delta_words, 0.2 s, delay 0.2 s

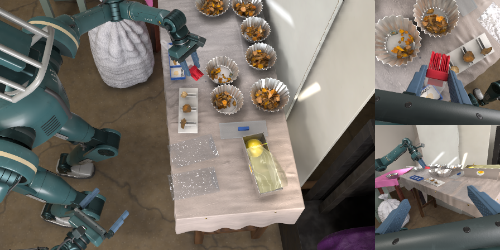R -220 1321 378, 60 7 80, 80 -7 -60, 110. L 34 1362 894, 30 90 -31, -68 -3 -73, 40. Base. Camera 1471, 1 90 44, 100 -1 0

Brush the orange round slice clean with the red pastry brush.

R right 0 L left 33 down 1 near 89 tipaway 4 ccw 11 tipleft 6 close 10 B500500500
